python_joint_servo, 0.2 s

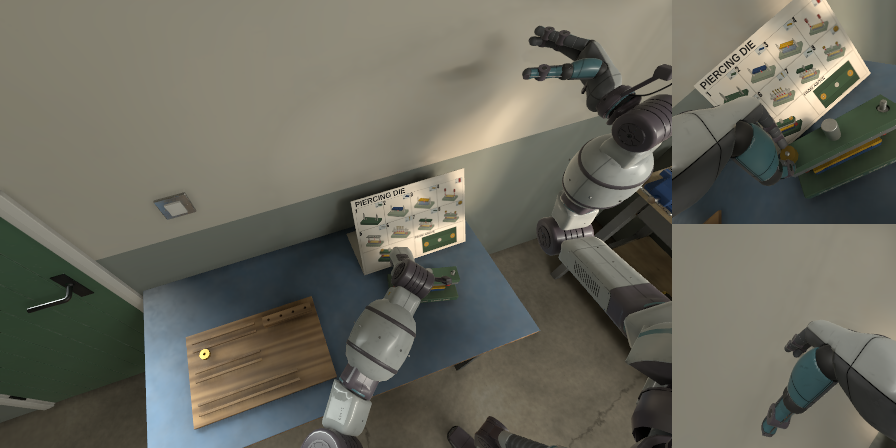R joints 65 39 16 128 23 -91 100, 622 -470 741, 93 36 0, 36 -93 6, 119, tips 21 -14 152, 30 130 154, 6 130 155. L joints 73 21 -70 108 40 -76 39, 629 -147 130, 0 0 -100, -78 62 0, 13, tips 22 -33 153, 23 -78 154, 9 -56 78. Torso joints 529. Base. Camera 418 318 1156, 41 -37 -83, -71 -71 -3
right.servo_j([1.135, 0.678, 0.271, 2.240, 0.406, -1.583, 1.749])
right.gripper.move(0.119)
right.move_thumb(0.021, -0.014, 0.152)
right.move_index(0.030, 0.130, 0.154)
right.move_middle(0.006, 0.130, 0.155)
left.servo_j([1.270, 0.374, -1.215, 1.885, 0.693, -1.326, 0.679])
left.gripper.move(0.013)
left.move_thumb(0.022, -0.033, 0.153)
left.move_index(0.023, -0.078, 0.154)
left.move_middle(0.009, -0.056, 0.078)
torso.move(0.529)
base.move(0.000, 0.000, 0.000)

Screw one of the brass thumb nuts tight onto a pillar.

right.servo_j([1.135, 0.678, 0.273, 2.240, 0.407, -1.583, 1.748])
left.servo_j([1.279, 0.389, -1.217, 1.870, 0.768, -1.255, 0.550])
left.gripper.move(0.000)
left.move_thumb(0.024, -0.060, 0.145)
left.move_index(0.027, -0.054, 0.146)
